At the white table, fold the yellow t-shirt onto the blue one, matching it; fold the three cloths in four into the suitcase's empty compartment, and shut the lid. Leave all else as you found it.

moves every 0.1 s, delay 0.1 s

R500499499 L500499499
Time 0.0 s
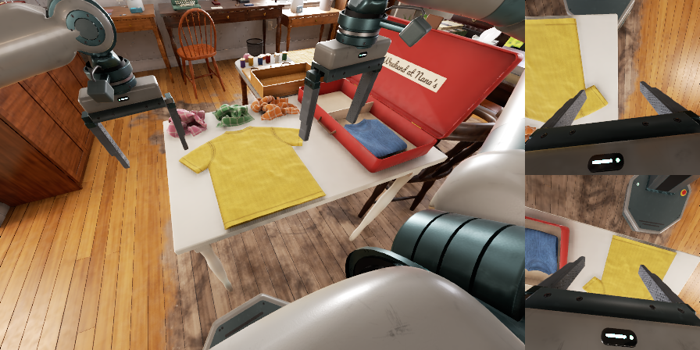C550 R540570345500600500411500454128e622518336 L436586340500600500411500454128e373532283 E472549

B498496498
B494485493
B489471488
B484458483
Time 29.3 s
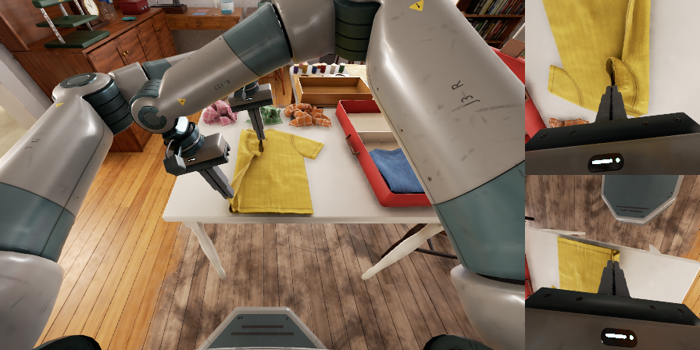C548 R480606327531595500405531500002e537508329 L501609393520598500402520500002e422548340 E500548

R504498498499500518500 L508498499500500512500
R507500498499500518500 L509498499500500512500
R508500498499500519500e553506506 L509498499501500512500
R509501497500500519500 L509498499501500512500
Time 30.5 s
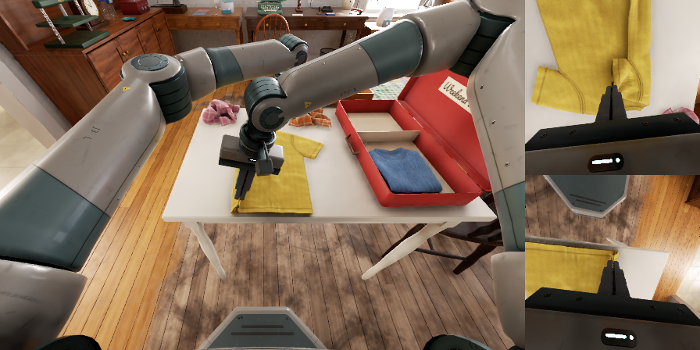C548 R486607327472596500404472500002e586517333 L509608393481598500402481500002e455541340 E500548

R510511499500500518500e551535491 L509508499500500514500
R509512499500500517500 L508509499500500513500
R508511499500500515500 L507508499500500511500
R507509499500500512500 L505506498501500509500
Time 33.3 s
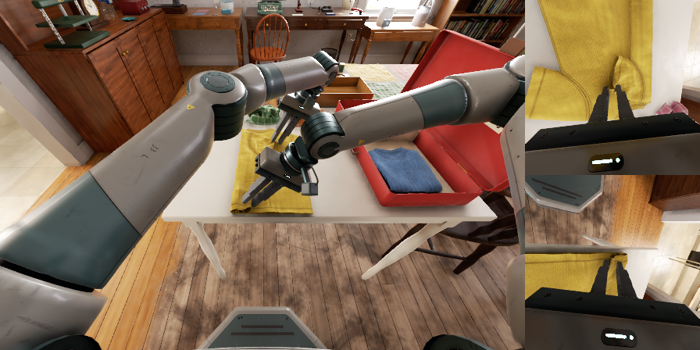C548 R492613327443582500418443500018e612536327 L514613393458591500409458500017e480546334 E500548

R523489499500500486500 L513490499500500487500
R528487499500500484500e496465494 L509488498500500486500
R532486499500500484500e498467492 L505487497500500488500e474489507
R534485499500500484500 L500486497500500489500
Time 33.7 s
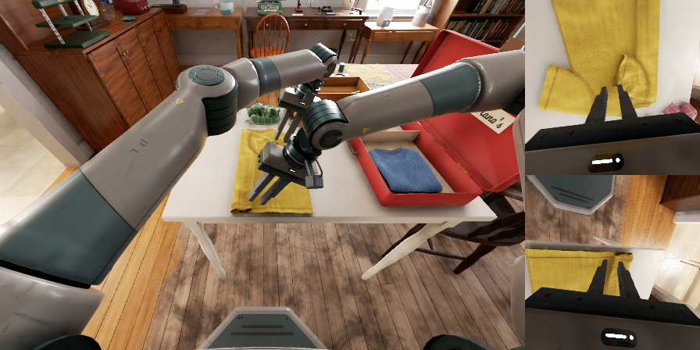C548 R499610327455590500410455500024e611525325 L518610393471596500404471500024e472543336 E500548

R536485499500500485500 L497485496500500490500
R538485500500500485500 L495486495500500491500
R539485500500500485500 L493485494500500491500
R541485500500500485500e507478487 L491484494500500491500
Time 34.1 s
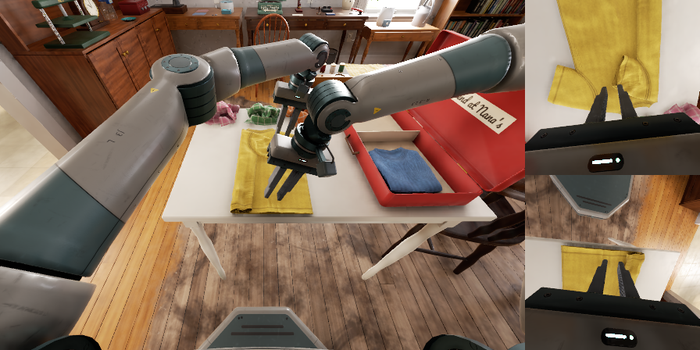C548 R509606327468595500405468500024e612519323 L518607392480598500402480500024e465540338 E500548

R543484500500500485500e508478486 L488484493500500490500
R545483500500500485500e510479484 L485484492500500490500
R545483500500500486500e511482484 L482484491500500491500
R543484500500500487500e511485485 L480485492499500492500
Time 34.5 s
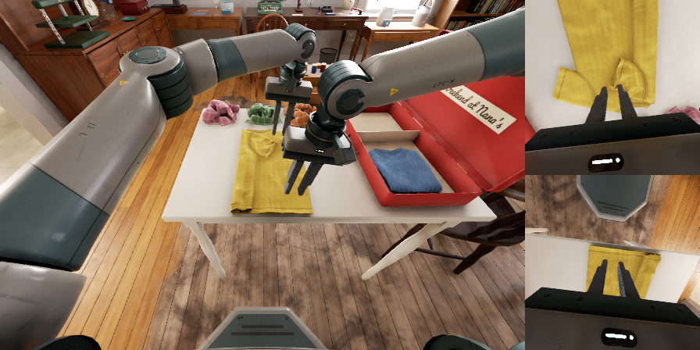C548 R525600327485599500401485500024e616510316 L514602390491600501400491500024e449537340 E500548

R539486500500500488500e511488487 L480486493499500493500
R532489500500500490500e509492490 L482489494499500494500
R523492500500500493500e505495493 L486491495
R513495499 L491495496500500497500
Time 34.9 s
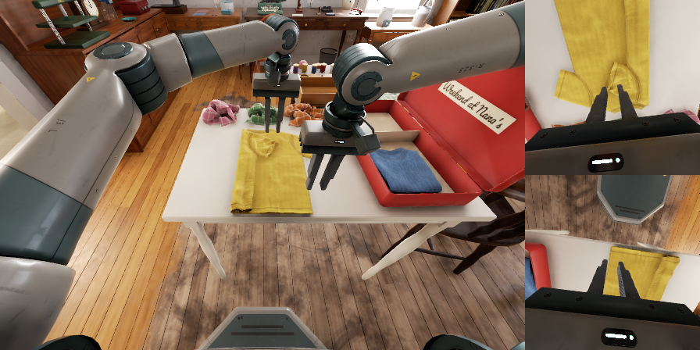C548 R537596328497600500400497500024e619507312 L508598388498600500400498500024e438536341 E500548

R506497499
hold
hold
L499499499
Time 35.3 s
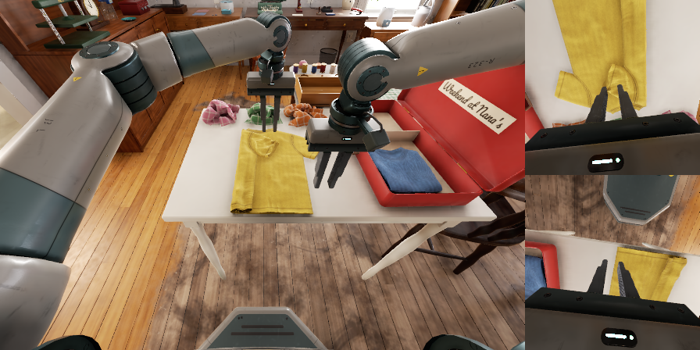C548 R539596328500600500400500500024e620506312 L507597388500600500400500500024e436536340 E500548

hold
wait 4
R505497505500501500500 L495497494
R510496513500503500500 L489495488
R519494523500505500500 L482492479
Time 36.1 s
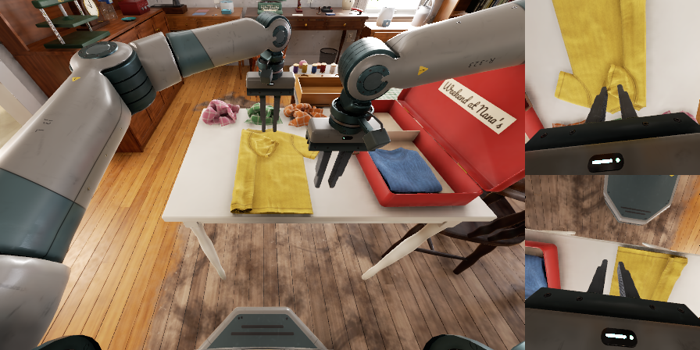C548 R541595329500600500400500501024e621507311 L506597387500600500400500500024e434536340 E500548

R525492532500507500500 L477490471
R531492540500509499500e516507491 L475489463e463493494
R533492546500511499500e512507493 L475489457e462492493
R530493549501512499500e507506497 L478491453e465493493
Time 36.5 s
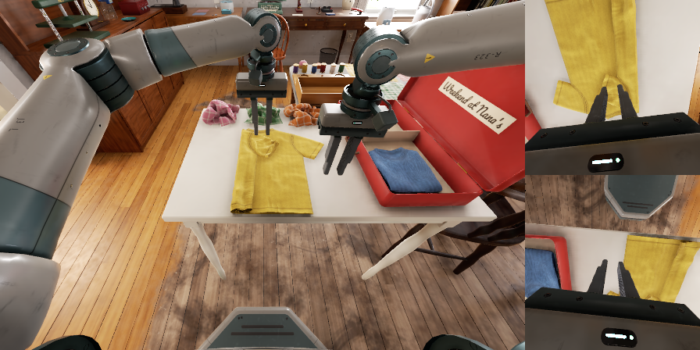C548 R549593341500600499400500510024e626509308 L499593377500600501400500500024e423534339 E500548

R526494550501512499500e502507502 L483493451e470495493
R518497549501512500500e494506509 L489495450
R510499549501512500500 L496497448
R503502549501512500500 L506499444
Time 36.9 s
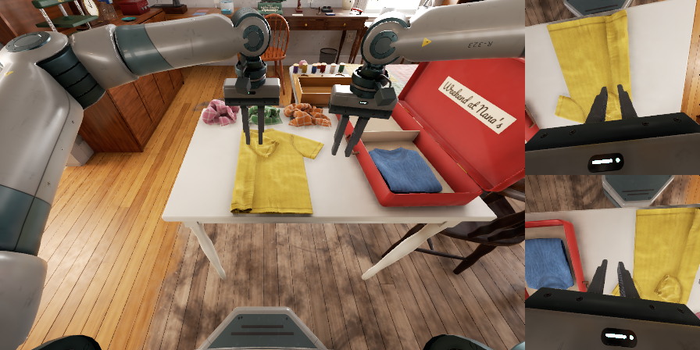C548 R556592357499600499403500523024e626511309 L495592362500600501400500500024e414532336 E500548

R498504550501512499500 L515501441
R495508550501512499500 L526504439
R493511549501512499500e469509526 L533506439
R492514545501511500500e470510524 L539507442
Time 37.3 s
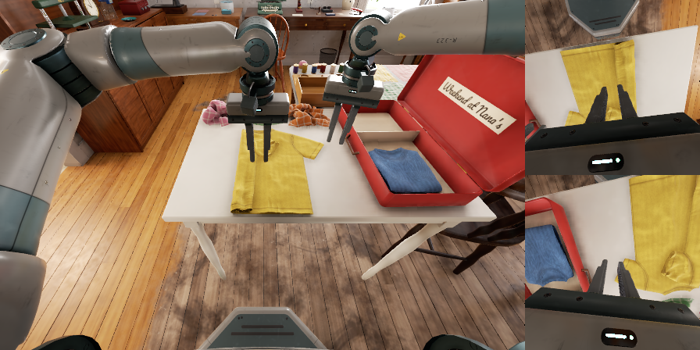C548 R556594371500600499406500534024e621513315 L500593346500600501400500500024e415531336 E500548

R492515541501511500500 L542509448
R493517533501511500500 L542511459499500501500
R493519527502510501500 L542514471
R494522520502508502500 L541521481499500502500
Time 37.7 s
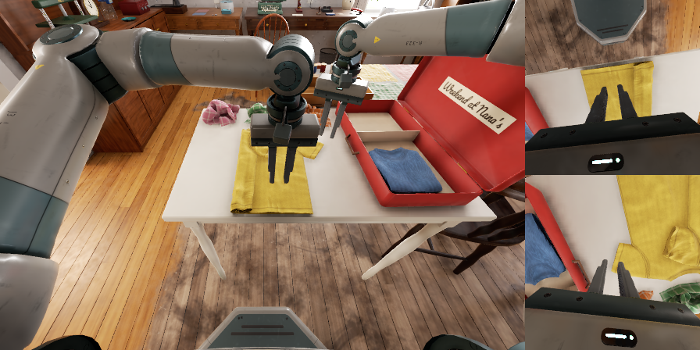C548 R554599383500600499411500545024e612516322 L513596331500600501400500500024e428530339 E500548

R495525516503506503500 L540528488500500503500
R496527511503504504500 L538533493500500504500e548517503
R497527508503503504500 L534535495500500504500e545517501
R497522504503503503500 L528532497500500503500
